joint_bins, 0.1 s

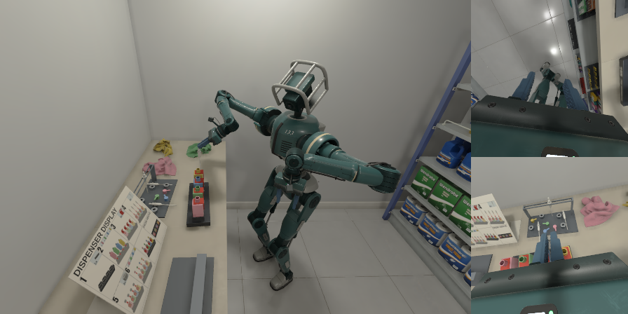R joints 118 42 -110 126 -128 90 105, 504 -196 326, 77 -28 -57, -35 -94 0, 6. L joints -29 103 43 126 -72 95 77, 327 334 282, -1 0 -100, 54 -84 -1, 56. Torso joints 442. Base. Camera 845 839 883, -41 -76 -50, -89 46 4

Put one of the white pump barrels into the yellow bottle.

128 133 126 130 125 127 125 1 128 128 128 128 128 128 128 131 128 128 128 128
